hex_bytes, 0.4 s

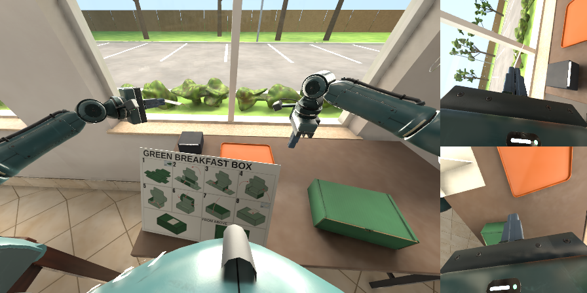R 257 346 398, -1 100 0, 17 0 99, 0. L -221 242 517, 63 21 74, -1 97 -26, 0. Base. Head 5 42. Camera 570, 0 67 74, 100 0 0

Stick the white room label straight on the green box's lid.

800800800800800800FFF800800800800800800FFF7B07107DF800800
